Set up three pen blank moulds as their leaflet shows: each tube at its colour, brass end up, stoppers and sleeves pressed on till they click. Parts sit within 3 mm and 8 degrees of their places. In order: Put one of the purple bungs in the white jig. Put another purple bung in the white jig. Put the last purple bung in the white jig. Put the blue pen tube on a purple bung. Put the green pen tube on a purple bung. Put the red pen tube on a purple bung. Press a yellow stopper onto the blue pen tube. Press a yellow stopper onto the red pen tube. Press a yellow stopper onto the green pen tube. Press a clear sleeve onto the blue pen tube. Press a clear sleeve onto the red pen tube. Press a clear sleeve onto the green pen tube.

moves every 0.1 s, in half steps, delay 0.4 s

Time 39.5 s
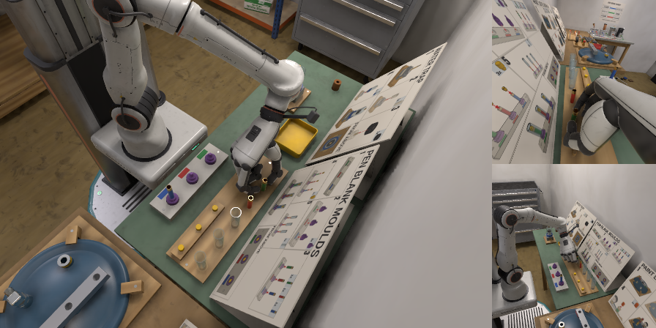C558 R526693351526590465418501443011t525544655i525590656m509562605r486557594l470555584e441595410

Rt500503500i501495500
Rt500502500i501495500
Ri501495500
Rt500503500i500495500
Rt500503500i500495500
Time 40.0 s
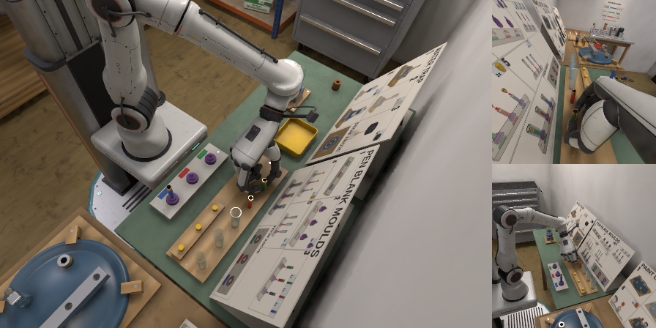C558 R526692351526590465418501443004t525548654i525585657m509562605r486557594l470555584e441595410

Rt500504498i500496498m500500498r500500498l500500499
Rt501509495i502491494m500499495r500500496l500500497
Rt502514493i503487492r500500496l501500496
Rt502513494m500500495r500500496l501501496
Rt501514494i502487493m500500495r500500496l501501496
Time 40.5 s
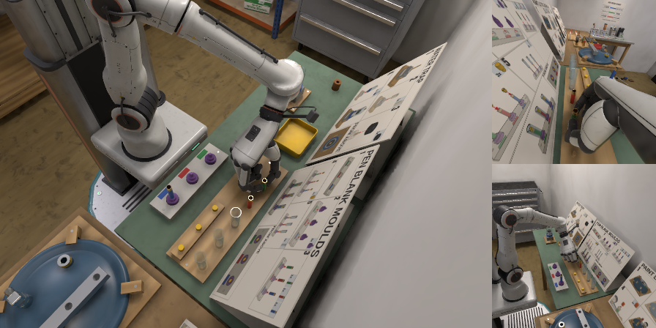C558 R526692351526590465418501443000t524550655i526580657m509562605r486557594l470555584e441595410

Rr499500496
R498498499t502514494m500500496r499501496l500501497
R498488499m500500496r500501496l500501497
R498474499
R496460501m500501496r500501496l500501497
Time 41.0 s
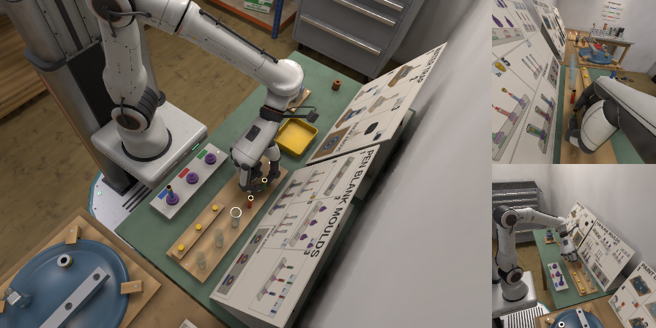C558 R526692351526590465418501443000t524551654i526579656m509561597r486557587l470556578e441595410

R488452505
R467452519
R442458532m500502498r499502499l500501499
R421466544
R411476549
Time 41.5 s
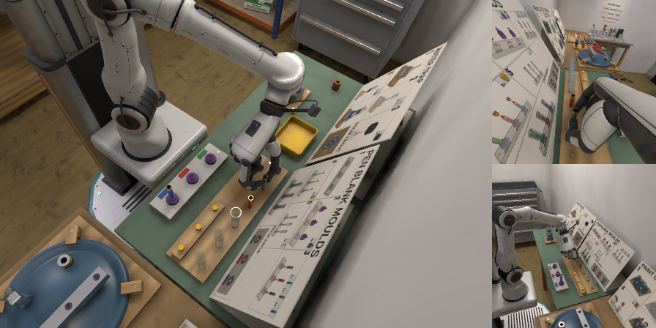C558 R525684352526590465418501443000t524551654i526579656m509562591r486558581l469558573e436594411

R408486551r500502499
R408492551
R413504548
R427516540
R455524523
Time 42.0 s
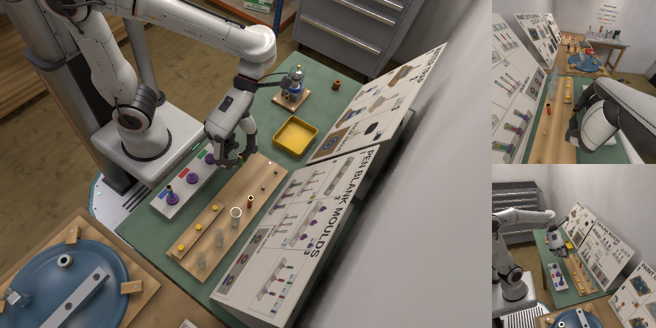C558 R504676363527589465419502442000t524551654i526579656m509564589r486560580l469559573e411596413

R479526512
R494516505
R498506499
hold
hold
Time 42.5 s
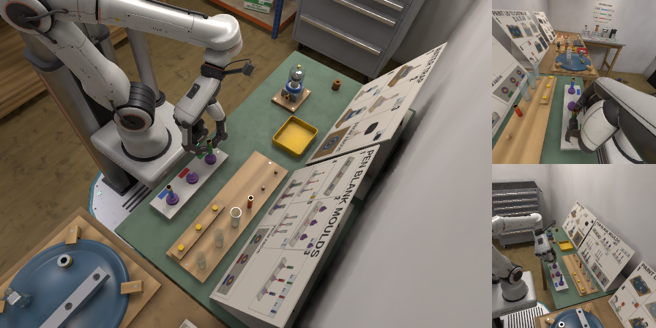C558 R488680372527589464418502442000t524551654i526579656m509564589r486561580l469559572e396600409

R501504503499500502500
R503510505
R501514503
R500516500
R500516500500500500500
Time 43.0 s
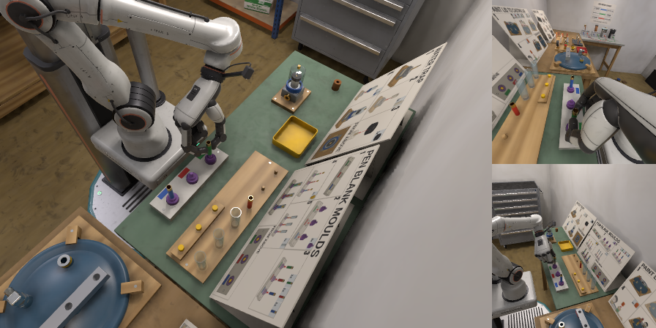C558 R488681372526590465418501443000t524551654i526579656m509564589r486561580l469559572e397600409

R500514500
hold
hold
R499502497
hold
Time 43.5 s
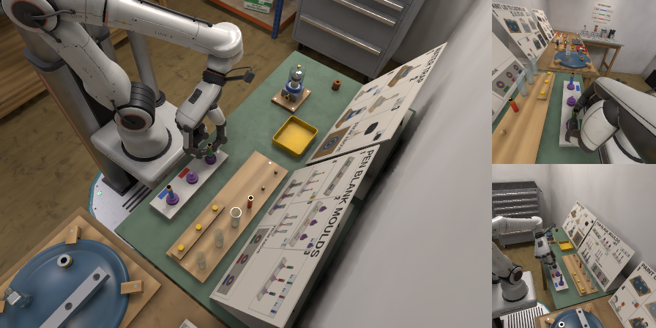C558 R489685373525590464418500443000t525551654i526579656m509564589r486561580l469559572e399599409

Rt501511495i502490495
Rt501504499i501496499
R498500499t500499500i500501500
Rt500498500
R501498498t500498500i500502500
Rt500498500i500502500
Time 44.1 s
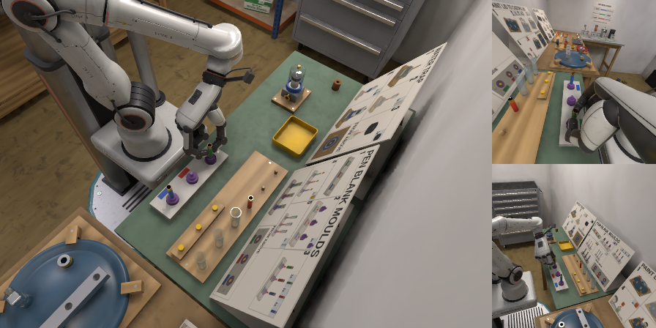C558 R488685373525590464418500443000t525551654i526579656m509564589r486561580l469559572e399599409

Rt500494500i499507499m500499503r500499502l500499502
Rt500493500i499509500m500499508r500500505l500500504
Rt500496500i499507500m500499508r500497508l501497507
Rm499500509r500499504l501499504
R498498499m499499508r500496506l502497505
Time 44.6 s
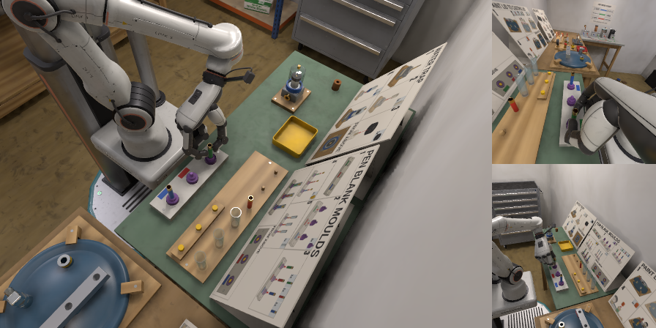C558 R488685373525590464418500443005t525547654i526584656m509564590r486561580l469559573e399599409

R498486499i500499500m500499507r500497505l501499505
R500472500i500499500m500500503l501498504
R501456498m500500502r500500503l500500503
R504444493r500501502
R518452476500502500500r500501502
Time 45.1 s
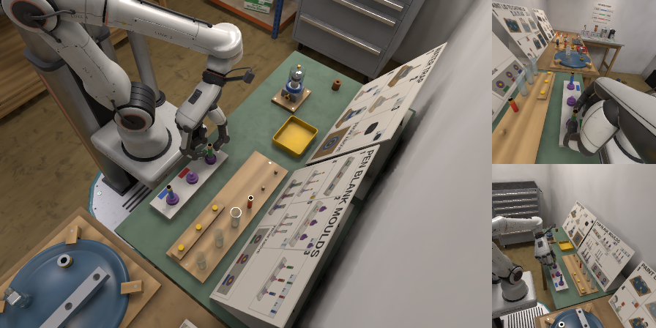C558 R488683373525590464418500443012t524543654i525591656m509562603r486556590l470555582e398599409

R536470459500504500500
R553490439500506500500
R562502425498508499500
R565512420498508499500
R565520420498506499500
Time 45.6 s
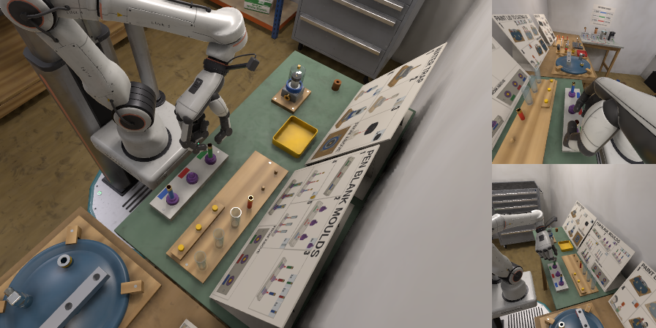C558 R492672368525590465418501443012t524543654i525590656m509562605r486557594l470555585e400599411

R558528430498504499500
R547534444499504497500
R531532464
R514526483497500497500
R503514497
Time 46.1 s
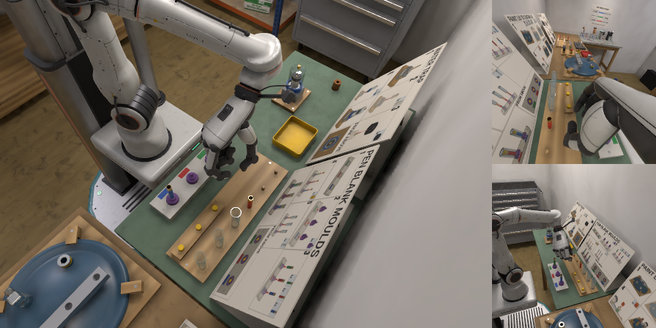C558 R509676348521591464414500449012t525543654i525590656m509562605r486557594l470555585e425594413

hold
hold
hold
R503508490
R505520483
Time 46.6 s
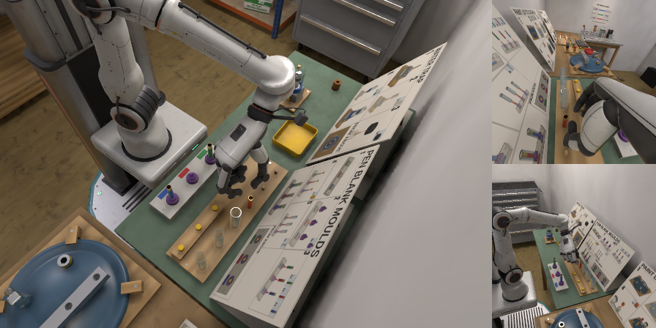C558 R514682343522590462413500451012t525543654i525590656m509562605r486557594l470555585e432594411

R509534478
R509540478
R505536485
R502526494
R498512499
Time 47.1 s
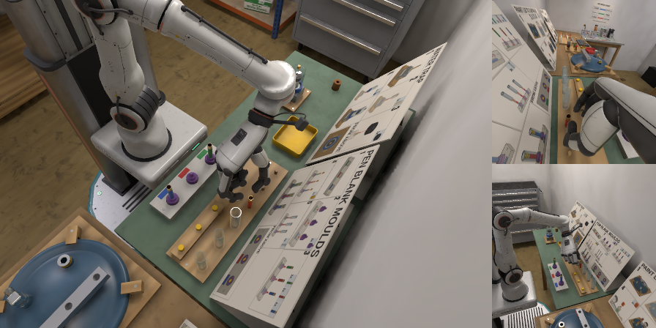C558 R515686340522590462413501451012t525543654i525590656m509562605r486557594l470555585e435594410

hold
R497498501501500498500
hold
Rt500502500i500498500
R500500500t500505500i500495500
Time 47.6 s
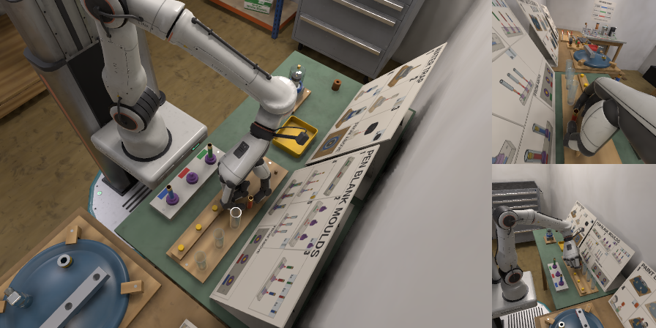C558 R516692337522590462413501451012t525543654i525590656m509562605r486557594l470555585e439594409

hold
Ri501495500
R498500499t500502500i501495500
Rt500502500i501495500
Rt500503500i500495500
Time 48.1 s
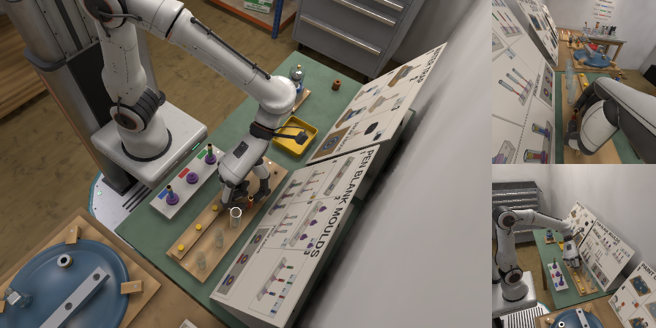C558 R516692338523590463413501451006t525547654i525587657m509562605r486557594l470555585e439594409

Rt500503500i500495500
Rt500499500i500499500
Rt501504498i501495497m500500498r500500498l501500498
Rt501510495i502490494m500499495r500500496l501500496
Rt501514493i502487492r500500496
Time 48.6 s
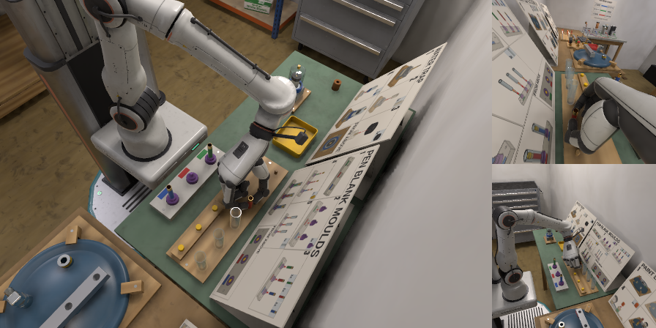C558 R516693338523590463413501451000t525550655i526581657m509562605r486557594l470555585e439594409

Rm500500495r500500496l501501496
Rt502514494i503487493m500500495r500500496l501501496
Rr500500496
R498496499m500500496r500501496l500501497
R498486499m500500496r500501496l500501497
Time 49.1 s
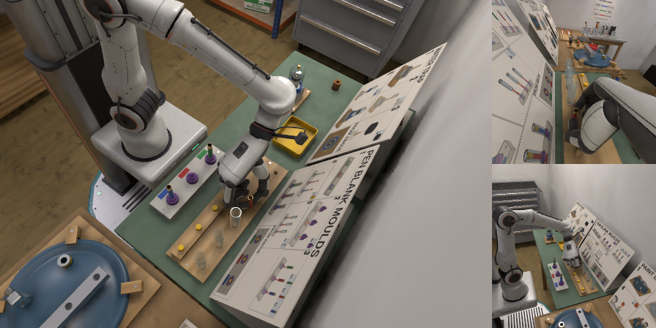C558 R516693338523590463413501451000t524551654i526579656m509561600r486557589l470556580e439594409

R497474501
R495462503500502500500i501486493m500501496r499501497l500501497
R488454505500504500500
R465452516500508500500
R438456529500514500500m500502498r500502498l500501499
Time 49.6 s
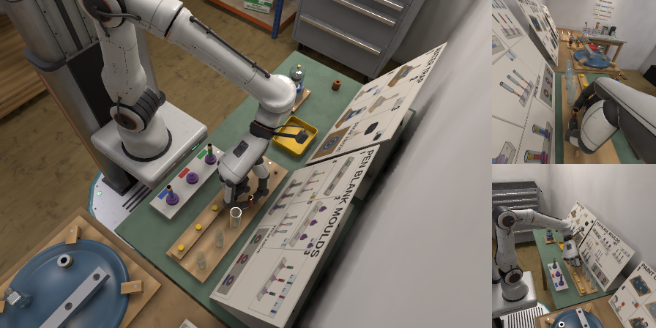C558 R516690338523590463413501451000t525551654i528579656m509561593r487557583l470558575e437594410

R418466539500522500500
R408476544500526500500
R404484545499528502500r499502499
R404492545501526503500
R413504542501524503500
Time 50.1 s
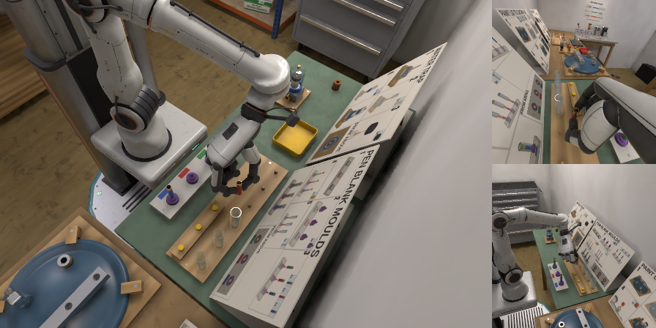C558 R504678344519590461408502460000t525551654i526579657m509564589r486559580l469559573e425594413

R423514536501520503500
R451522522501514504500
R478524510
R493518502
hold
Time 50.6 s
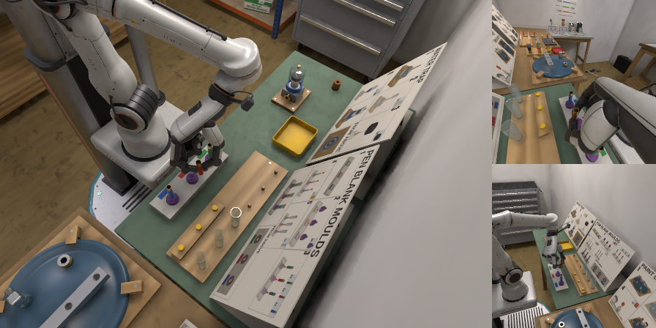C558 R479677355511590457402503480000t525551654i526579657m509564589r485561579l469559572e406597418

hold
hold
R500504500502502501500
R500506500503502503500
R500508500501500504500
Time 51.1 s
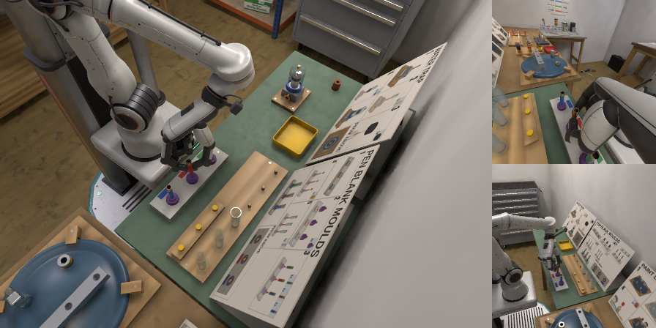C558 R476680356508590457401501483000t525551654i526579657m509564589r485561579l469559572e406597417

R500510500501498503500
R500514500
R500514500
R500514500
R500512500
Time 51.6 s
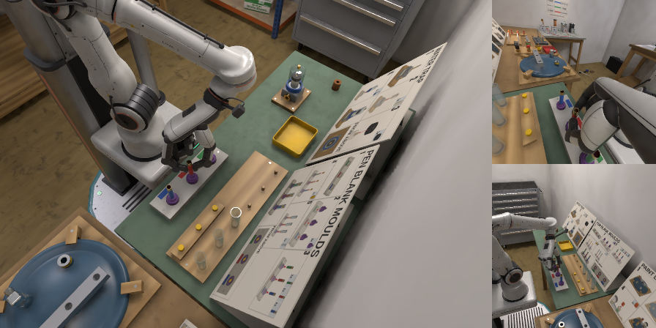C558 R476682357506591458401499483000t525551654i526579657m509564589r485561579l469559572e409596417

hold
hold
Rt501511495i502490494
R499500497t501504498i501496498
R499498497t500499500i500501500
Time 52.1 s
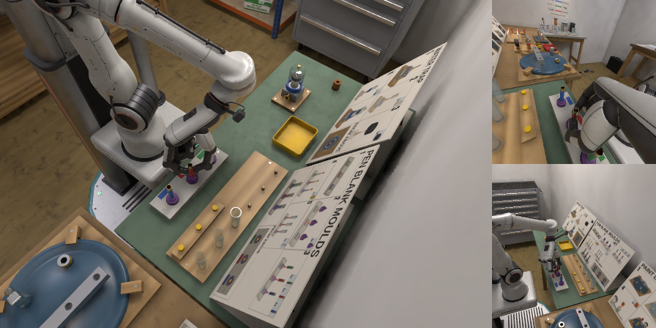C558 R476685357506591458401499483000t525551654i526579657m509564589r485561579l469559572e410596417

Rt500498500
R500498500t500498500i500502500
Rt500498500i500502500
Rt500495500i499507499m500499503r500499502l500499502
Rt500493500i499509500m500499508l500500504
Rt500495500m500499508r500497508l500499505
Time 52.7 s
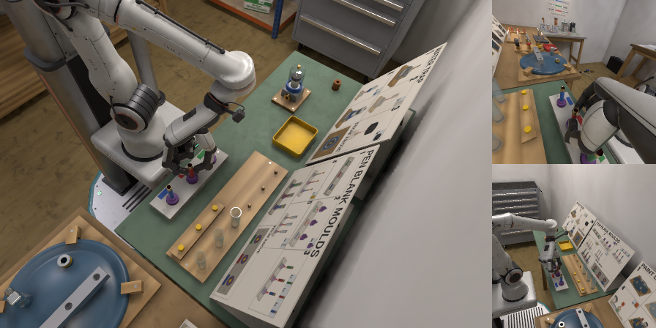C558 R476685357506591459401499483003t525548654i526581657m509564589r485561579l469559572e410596417

Rt500498500m500500509r500498506l501497508
Rm500500508r500499504
R498494499t500502501i500499500m500499507r500500503l501499503
R498484499m500500503r500500503l501500502
R500468500m500500502r500500503l501500502
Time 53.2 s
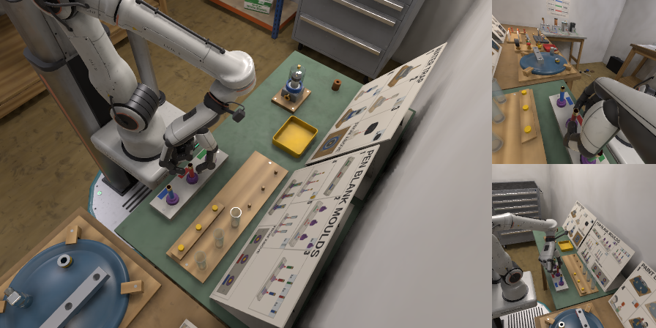C558 R476685357506591459401499483013t525542654i525590657m509563598r486558586l469558579e410596417

R501450498r500500503
R499442489503500503500r500500503l501499502
R498456472507498504500
R498474447509494505500r500499502
R496496421515490507500
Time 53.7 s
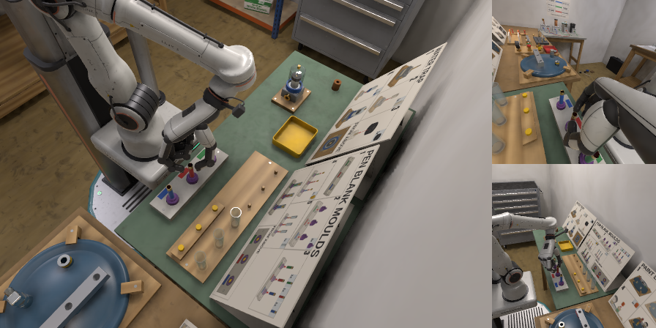C558 R476678356507591459402499483011t525544655i525590657m509562605r486558591l469556584e407597417

R494514408520488509500r500500501
R494526400524486510500
R496532400524484510500
R494538400524482510500
R495538404522484509500
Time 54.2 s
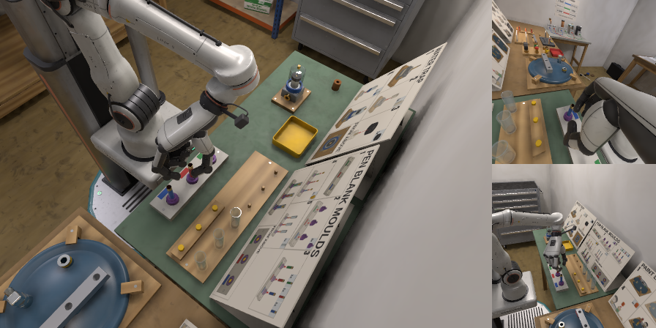C558 R475673341504596472403497475011t525544655i525590657m509562605r486557594l470555585e415595420

R496534415517488507500
R495528429509492505500
R496518453504494501500
R498510474500496500500
R499504489
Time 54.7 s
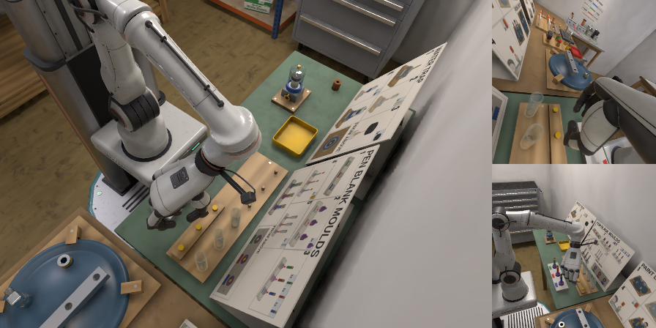C558 R474683316497600496408496461011t525544655i525590657m509562605r486557594l470555585e434594407

hold
hold
hold
hold
R499498502
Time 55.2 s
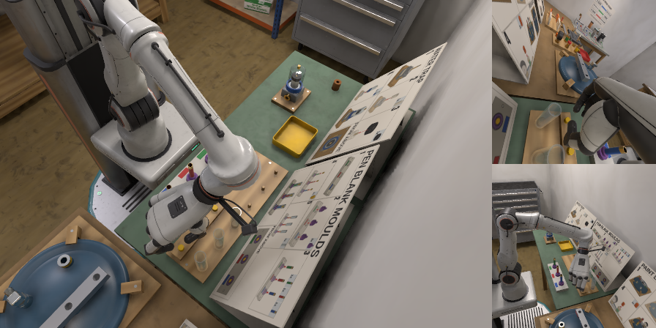C558 R473686309496600499409496459011t525544655i525590657m509562605r486557594l470555585e438595402

hold
hold
R498512499
R496524499
R496528499
R496524499
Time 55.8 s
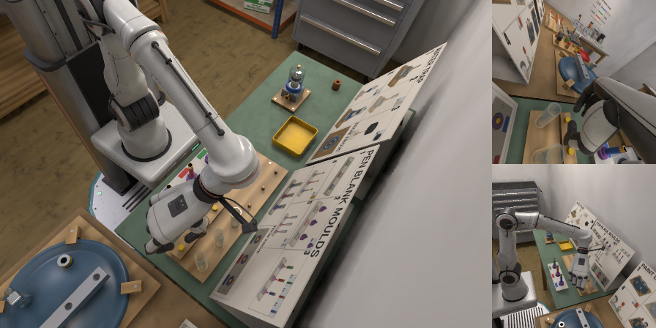C558 R473686309496600498409496459011t525544655i525590657m509562605r486557594l470555585e438595403

R498514499
hold
hold
Rt500503500i500497500
Rt500505500i500495500
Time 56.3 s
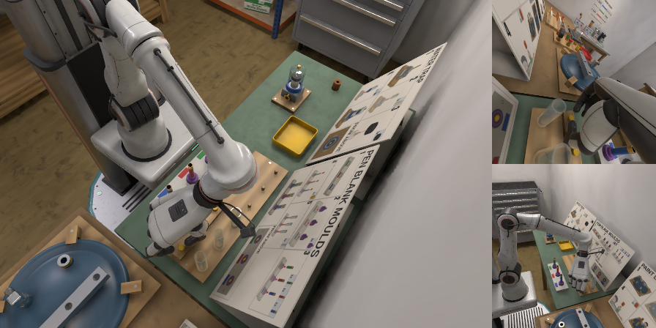C558 R473692308496600498409496459011t525544655i525590657m509562605r486557594l470555585e439595401

Ri501495500
Rt500503500i501495500
Rt500502500i501495500
Rt500503500i500495500
Rt500504500i500495500
Rt500499500i500495500
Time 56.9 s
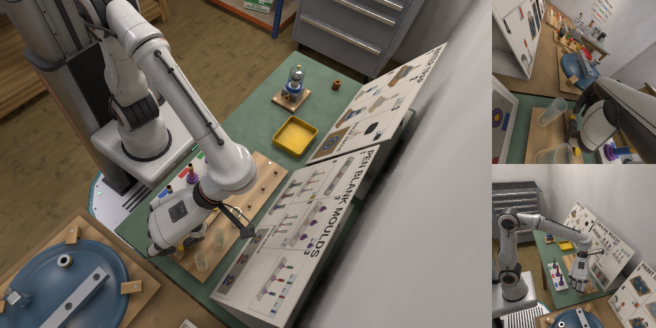C558 R473692308496600498409496459004t525549655i526585657m509562605r486557594l470555585e439595401

Rt500502498i500497498r500500499l500501499
Rt501503497i501496497m500500497r500500497l500501497
Rt501506498i501496498m500500496r500500496
Rm500500496r500501496l501500497
Rt500506498m500500497r500501497l501501497
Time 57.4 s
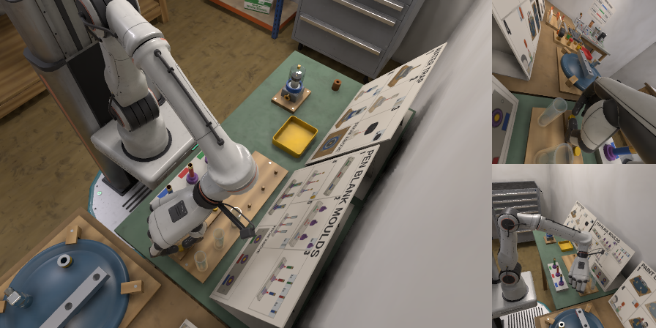C558 R473692308496600498409496459000t524550656i526579658m509562605r486557594l470555585e439595401

Rt501507497i501495497m500500497r500501497l500501497
Ri501494497m500500497r500501497l500501497
R500498500
R500490500t501508496i501493496m500500497r500501498l501500498
R497480501
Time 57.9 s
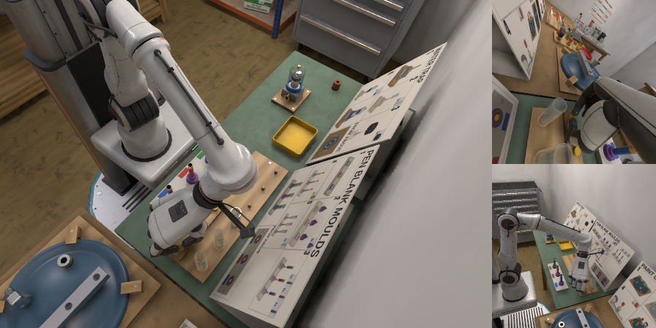C558 R473692308496600498409496459000t524550655i526579657m509562600r486558588l470557580e439595401

R496466505t501510496i502492496m500500497r499501498l500500498
R496454513500504500500
R491446535500510500500t501511495i502490495m500500498r499501498l500501498
R484442556500514500500
R481444572500516500500t501511495i501489494m500501498r500501498
